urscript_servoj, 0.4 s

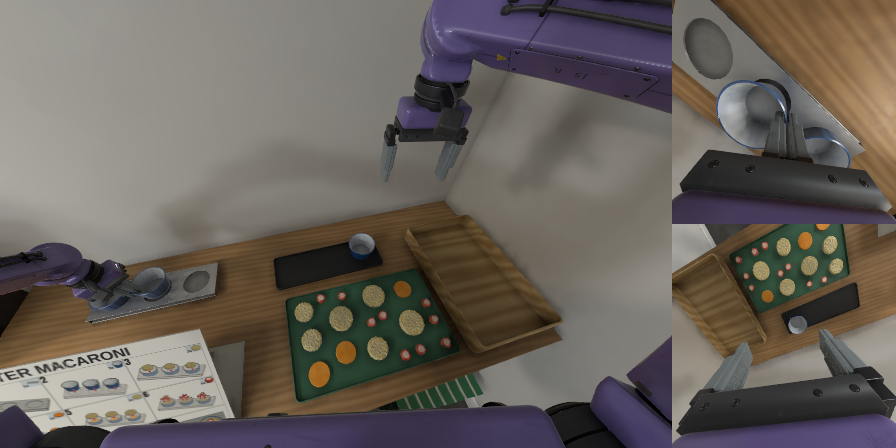R joints 152 30 51 92 -4 -112 79, 468 -160 1278, 0 0 -100, 0 100 0, 94. L joints 140 62 -12 80 -21 -48 25, 438 591 893, 14 -11 -98, -67 73 -18, 5. Torso joints 817. Base. Head -2 49. Camera 128 -2 1530, 65 -3 -76, -4 -100 0
servoj([2.6541, 0.5306, 0.8820, 1.5979, -0.0685, -1.9472, 1.3797]) # right
rq_move(0) # right
servoj([2.4482, 1.0764, -0.2141, 1.3966, -0.3672, -0.8418, 0.4406]) # left
rq_move(241) # left
set_torso([0.817])
set_base([0.000, 0.000, 0.0000])
set_head([-0.0391, 0.8596])

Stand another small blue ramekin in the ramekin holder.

servoj([2.3561, 1.0970, -0.1517, 1.3693, -0.3724, -0.8043, 0.4139]) # left
rq_move(255) # left
set_base([0.000, 0.000, 0.0002])
